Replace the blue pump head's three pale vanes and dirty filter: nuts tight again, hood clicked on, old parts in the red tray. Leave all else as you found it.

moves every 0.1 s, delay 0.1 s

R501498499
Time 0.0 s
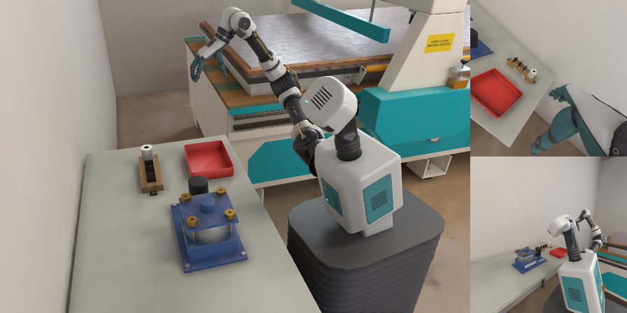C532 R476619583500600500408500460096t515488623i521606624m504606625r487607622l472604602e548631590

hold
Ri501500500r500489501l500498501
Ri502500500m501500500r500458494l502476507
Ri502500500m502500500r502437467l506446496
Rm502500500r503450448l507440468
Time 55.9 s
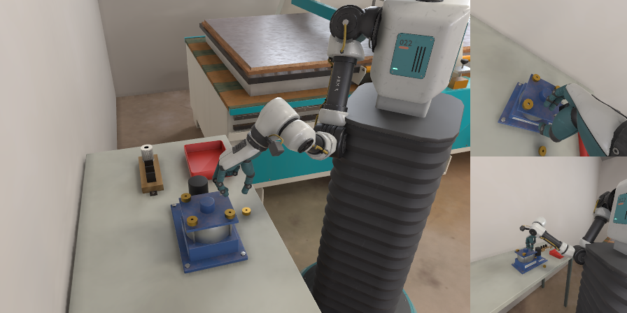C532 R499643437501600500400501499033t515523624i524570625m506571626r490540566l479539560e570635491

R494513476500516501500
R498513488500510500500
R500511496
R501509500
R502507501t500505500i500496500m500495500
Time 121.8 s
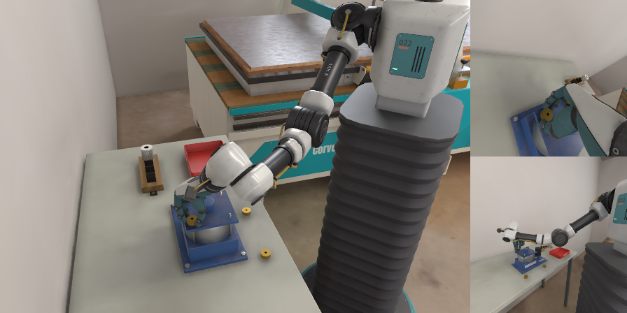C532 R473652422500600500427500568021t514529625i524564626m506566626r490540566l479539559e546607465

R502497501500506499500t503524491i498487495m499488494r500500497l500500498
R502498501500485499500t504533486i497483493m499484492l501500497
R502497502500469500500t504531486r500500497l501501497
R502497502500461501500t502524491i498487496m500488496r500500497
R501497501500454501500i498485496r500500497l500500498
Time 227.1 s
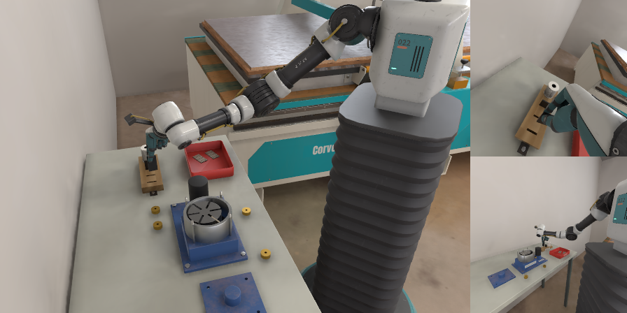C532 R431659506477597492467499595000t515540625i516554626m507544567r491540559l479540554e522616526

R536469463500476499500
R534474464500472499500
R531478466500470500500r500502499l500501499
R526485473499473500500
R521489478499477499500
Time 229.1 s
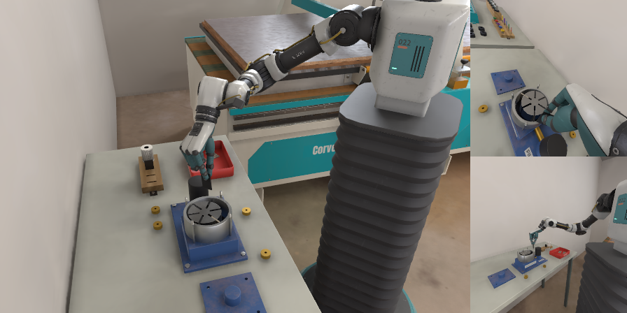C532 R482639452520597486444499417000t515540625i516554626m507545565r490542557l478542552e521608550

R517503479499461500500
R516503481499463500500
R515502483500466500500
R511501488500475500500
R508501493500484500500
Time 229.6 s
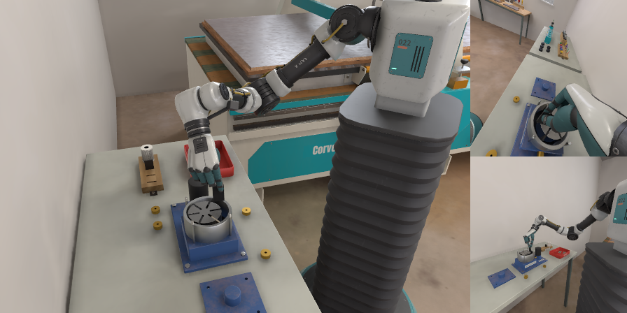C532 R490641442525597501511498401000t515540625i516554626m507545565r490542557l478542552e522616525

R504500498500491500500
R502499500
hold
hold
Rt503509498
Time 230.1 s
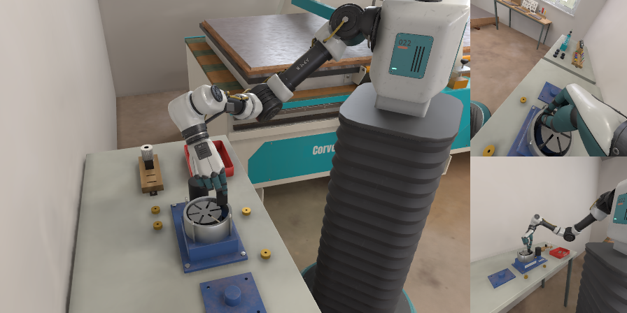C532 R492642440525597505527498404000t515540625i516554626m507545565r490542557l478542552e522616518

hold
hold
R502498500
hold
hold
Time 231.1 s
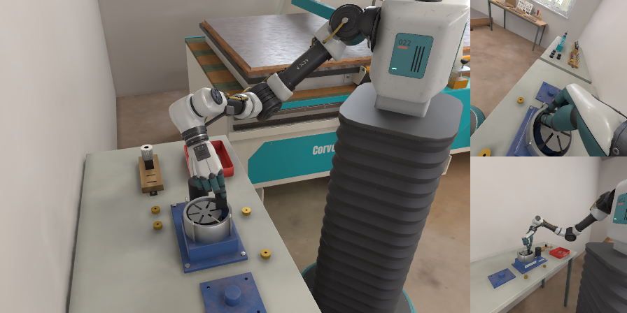C532 R491644440525597500523494403000t515540625i516554626m507545565r490542557l478542552e522617521

R502505500
hold
hold
R501498500t501509497
hold
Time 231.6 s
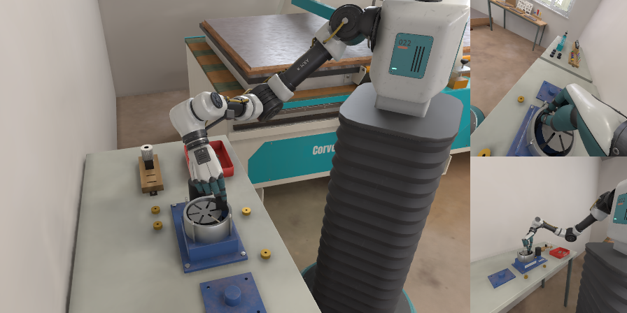C532 R491647440526597500523494403000t515540625i516554626m507545565r490542557l478542552e523618521

R502499500
R502505500
R501512500
R501517500
R501518500
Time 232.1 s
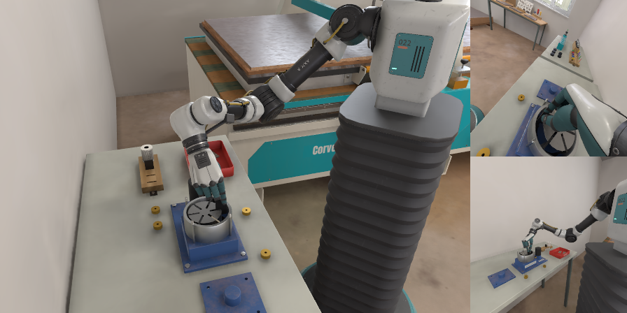C532 R491651440526597500523494403000t515540625i516554626m507545565r490542557l478542552e524619520

R502517500
R502514500
R502507500
R501501500
hold
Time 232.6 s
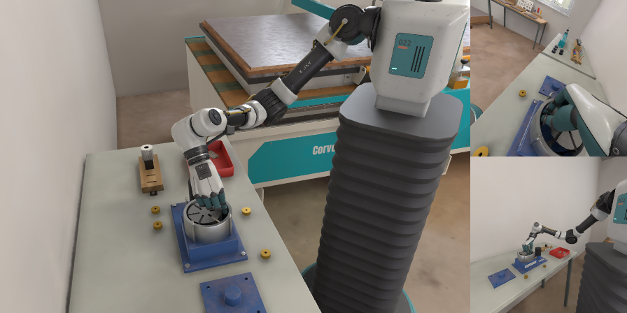C532 R491658440526597500523494403000t515540625i516554626m507545565r490542557l478542552e526621519

hold
R501498500
hold
Rt501505499i501495499
R501498500500501500500t499500500i500499500
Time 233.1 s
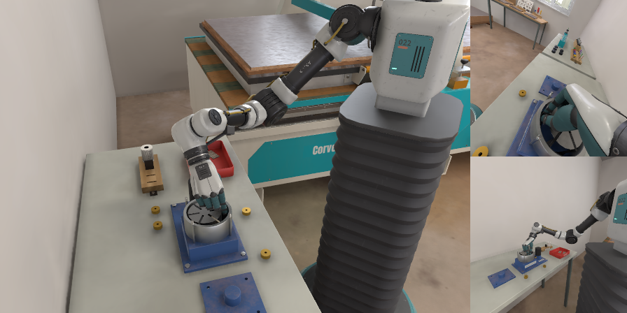C532 R491658440526597500523494403000t515540625i516554626m507545565r490542557l478542552e526621519

Rt500498500i500502500
R501497500t500496500i500504500
R501493500t500492499i499511500m500499502r500500502l500500501
R501487500t500492499i498514499m500499505r500500503l500498504
R502484500t500496499i499506498m500499507r500500504l500499503
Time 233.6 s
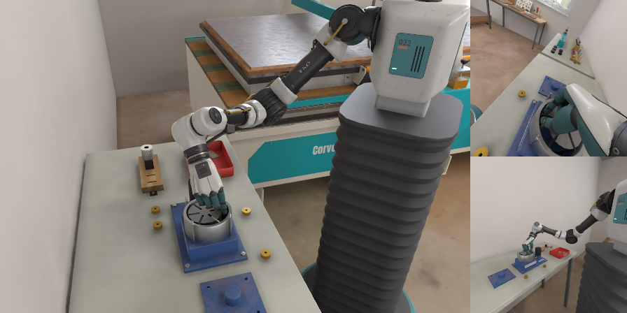C532 R491656440526597500523494403004t515533625i516560627m507544566r490542558l478542553e526621520

R502484500t499500500i500500499m500498504r500498506l501498505
R501487501t500502500i500497500m500499503r500498504
Rm500500502r500499503
Rr500500502l500500502
R502499500i500499500m499501502l500500501
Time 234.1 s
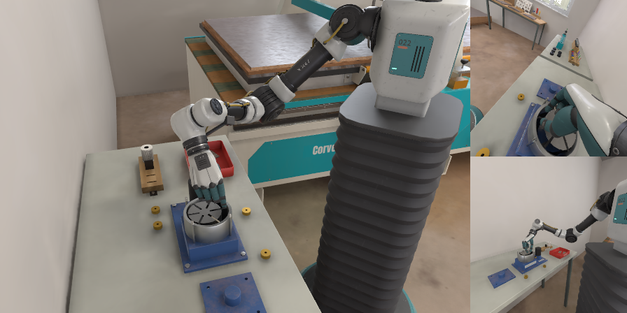C532 R491651440525597500522494403005t515532624i515562626m507542572r490540565l479539559e524619521

hold
hold
hold
R501498497500507502500t500501500i500499500
R500498494500515504500i500498500m500500499r500500499
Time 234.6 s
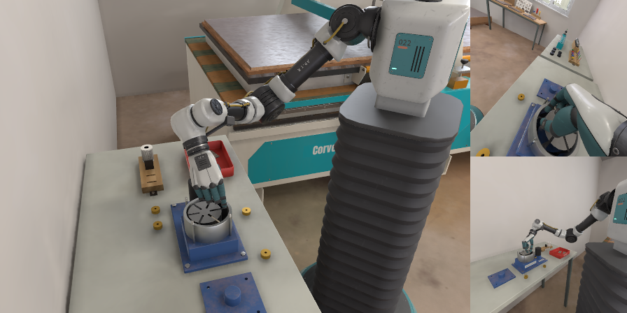C532 R491651440525597500521494403005t515532624i515561626m506543574r490540566l478539559e524619521

R500497491501524506500i500499500m500501500r500499500
R500495488502531507500t500502500i500498500r500500499
R500494486503535508500t500501500i500499500m500500501r500500501
R499494485504536508500
R498498485506536508500
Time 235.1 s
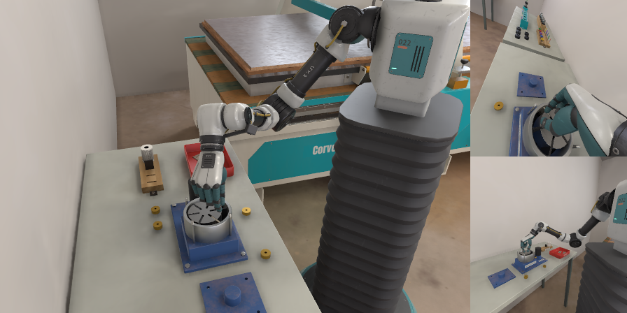C532 R490650434512599493470497405003t515534624i516559626m506544574r490540566l478539559e534627522

R498502486507535507500
R499503489506529505500
R500504492505521504500
R500505496503511502500
R501507499
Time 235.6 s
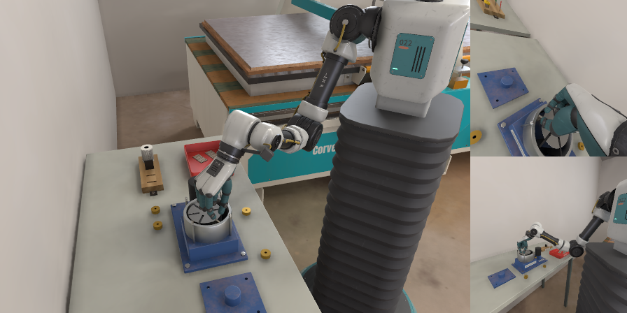C532 R488652428501600500427500432002t515534624i516559626m506543574r490540566l478539559e552634502

R501508501
R502509501500500501500
R502508500
R502508500
R502506500i500501500
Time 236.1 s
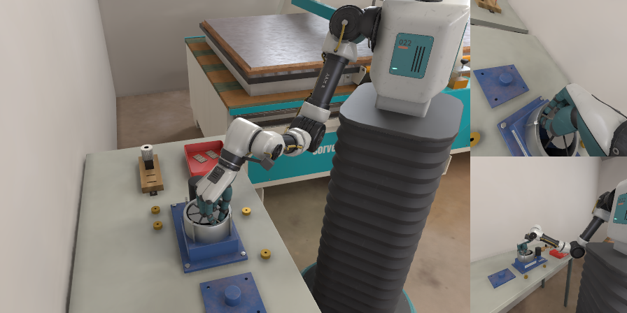C532 R488657428500600500426499433002t516534624i516558625m506543574r490540566l478539559e555635502

hold
Rt499500500i500502500
R501500500
Rt499504500i500499501
Rt499505500i500498501
Rt499505500i500496500
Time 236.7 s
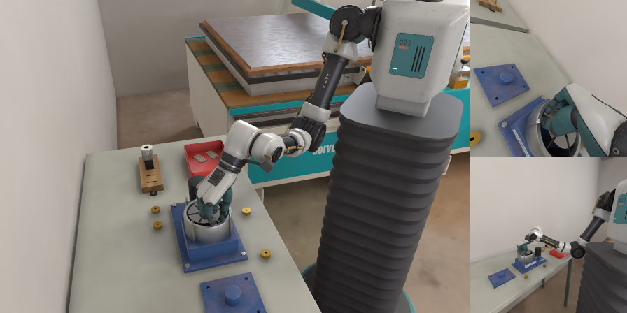C532 R488658428500600500426500433001t515534625i516558625m506544574r490540566l478539559e555635502

R501499500500501500500t500506500i501494500
Rt500506499i501494499
Rt500506498i501494498m500500499r500500499
Rt500509497i502491497m500500497r500500497l501500498
R501498500
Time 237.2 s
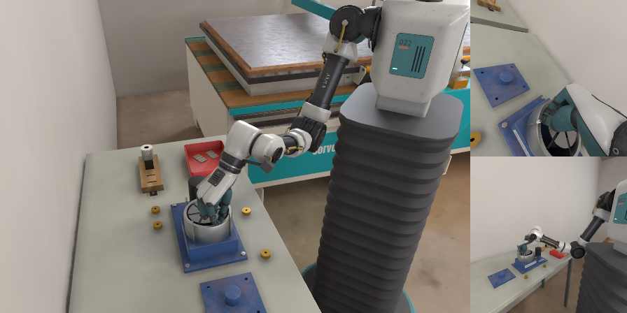C532 R488658428500600500426500433000t516539625i516555626m506543574r490540566l478539559e556635502

R501491500t500507498i501494498m500500497r500500497l501500497
R501482500t499506498m500500497r500500497
R501474500i500495498m500500497l500501498
R501470500r500501498
R501471500t500505498l500501499
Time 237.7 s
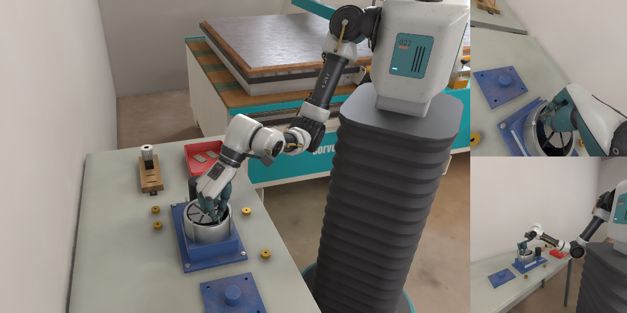C532 R488652428500600500426500433000t515540625i517555626m506544569r490540562l479539556e554634501

R502474500
R502481508500503501500
R500487520499507502500
R499489536497511504500
R498487549496516505500
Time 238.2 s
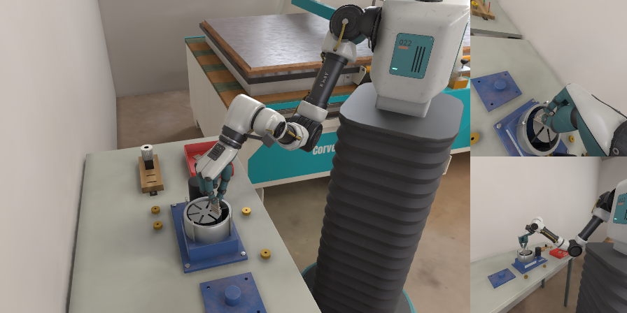C532 R488641432498600499422498437000t515540624i516555626m506544568r490541561l479540555e551633501

R498488558496519506500
R498491562497520507500
R498496564498521508500t501506498i501494498
R498500564498522509500t501507498i501493498m500500499
R498505563498522509500t501508498i501492498m500500498r500501499l500500499
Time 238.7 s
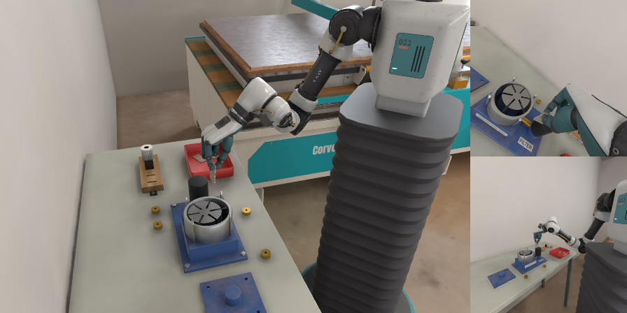C532 R485637467483598495406482472000t516540624i516555626m506544568r490541561l479540555e547632543

R497509561499521508500i501491497m500501498r499501498l500500498
R497513561500521508500m500501498
R497516560501522509500r500501498l500501499
R497519558501522509500i501492497m500500498l500501499
R497521557502522509500
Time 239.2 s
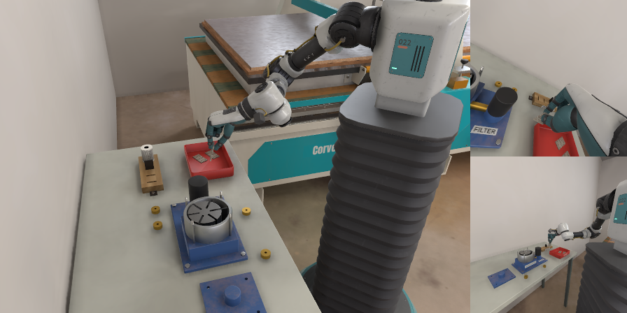C532 R483643501466594503406466510000t516540625i516554626m506545566r490542558l478541553e538604577

R496522557503522508500
R496523557504522508500
R496523553504521508500
R497524547504519507500t501507498i501493498
R498520535504515505500t501505498i501495498m500500501
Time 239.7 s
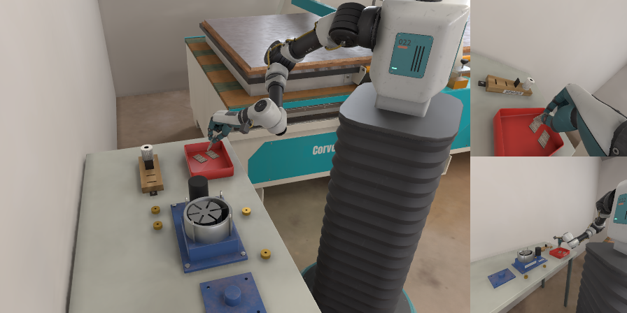C532 R480654529458588521421453539000t516540625i516554626m506545564r490543558l478541552e543601583

R499513521503510503500m500500502r500499501l501499501
R499506509501505502500m500499503r500499502l501499502
R500503503
hold
R501499499
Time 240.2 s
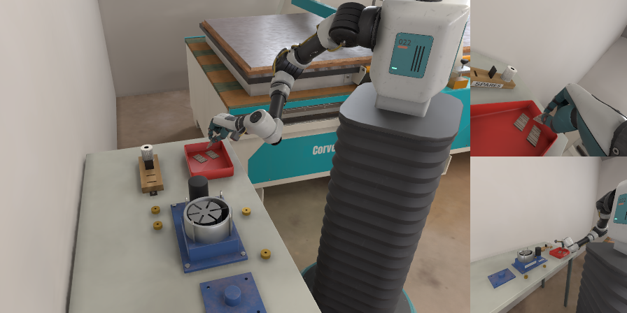C532 R479661541457585531431447550000t516540624i516555626m506544567r490542560l479540554e549607582

hold
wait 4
R499499497
hold
hold
R501500497
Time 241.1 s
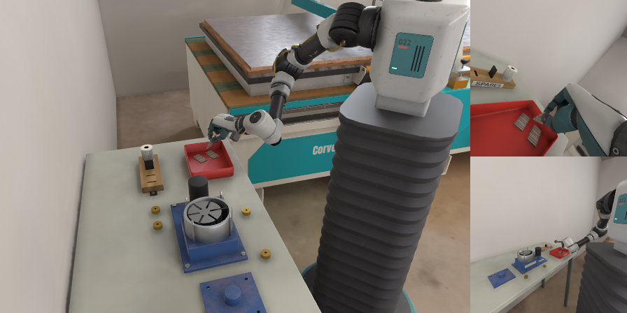C532 R479662541457585531431447550000t516540624i516555626m506544568r490542560l479540554e549608582

R502505493
R502511488
R502516489
R502519492
R502519496
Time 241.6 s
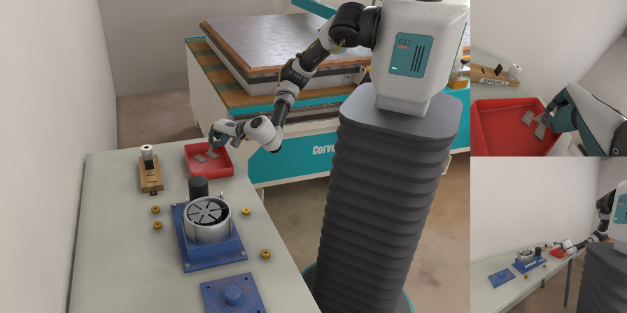C532 R479666538457585531431447550000t516540624i516555626m506544568r490542560l479540554e556617577

R501516498
R500509499
hold
hold
hold
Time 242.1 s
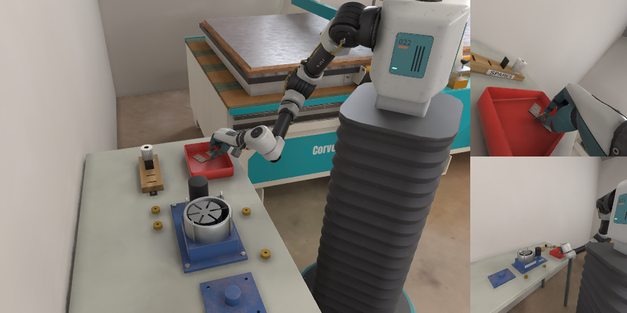C532 R480673537457585531431447550000t516540624i516555626m506544568r490542560l479540554e560622573

Rt500503499i500497499
Rt500501500i500499500
Rt500498500i500502500
Rt500496500i500504500
Rt500490500i499509500m500500502r500500502l500500501
Ri499509500l500500502
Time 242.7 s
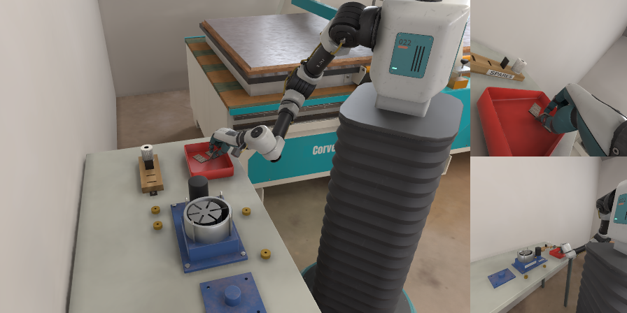C532 R480673537457585531431447550000t516536624i516557626m506544568r490542560l479540554e560622573

Rt499495500i499505500m500500502l500500503
Rm500500502r500500502
Rm500500502
Rm500500502r500500502l500500502
R503499497m500500502
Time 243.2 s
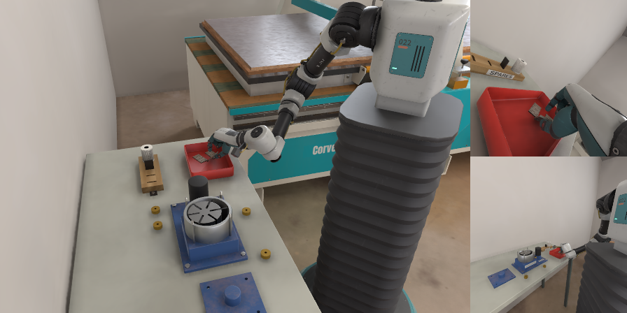C532 R480673537457585531431447550009t515529624i515564626m506543571r490542563l479540557e560622573

R507498494m500500502r500500502
R510498491m500500502r500499501l500499501
R511499491
R508499493r500499501
hold
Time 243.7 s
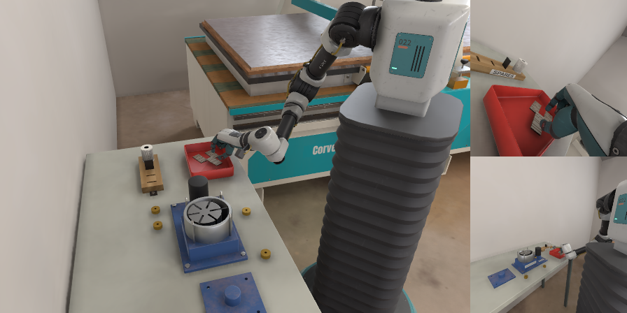C532 R483673534457585531431447550009t515529624i515564626m506543574r490541565l478539559e564625571

R501499498l501500500
hold
hold
R500492499
R499485499500501499500
R491484497498504498500
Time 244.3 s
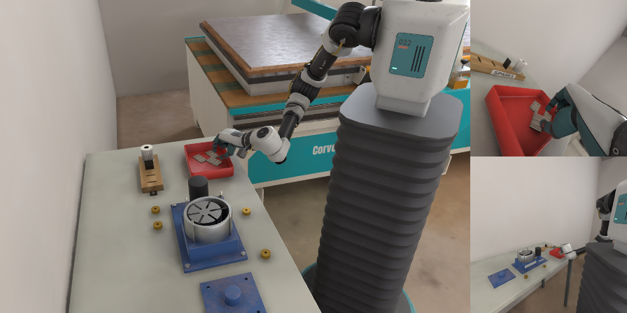C532 R484671534457585531431447550009t515529624i515564626m506543574r490540566l479539560e565625571

R481486495495507497500
R466486492491510496500
R454486490488513495500t500501500i500498500
R444488489485516494500t501505499i501494499m500500499r500500499l500500499
R440489488483518495500t500503500i500497500m500500501r499500500l500499500
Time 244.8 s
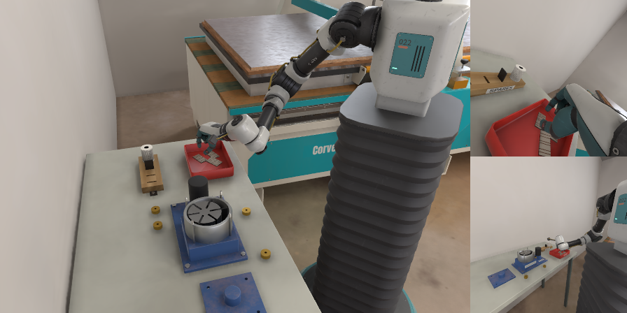C532 R468665530468592523438462569008t515530624i515563626m506543574r490540566l479539560e546619569

R438489488482518496500t500504499i500496499m500501500l500500499
R440491488482518497500t500499500i499500500m500500501r500500501l500500501
R446495489483516499500t500499500i500501500
R454498491486514501500t500499501
R467502493490510501500
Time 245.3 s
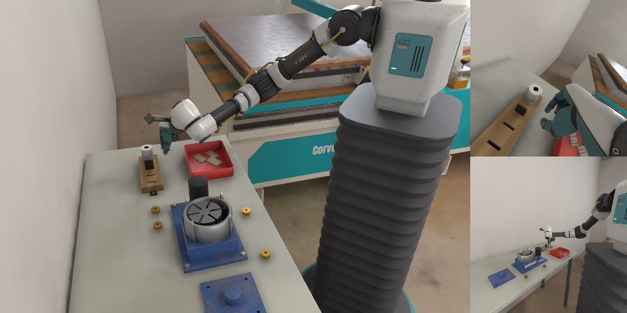C532 R436662524478598500464492593004t515532624i516560625m506543574r490540566l479539560e525614548

R479504495493507501500
R490503497496503501500
R497501498498501501500
hold
hold
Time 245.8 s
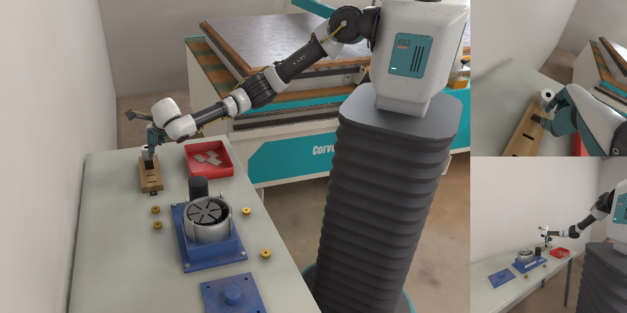C532 R427663522477597493473501596004t515533625i516561625m506543575r490540566l479539560e520613534

hold
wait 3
R502498501
R503498502
hold
hold
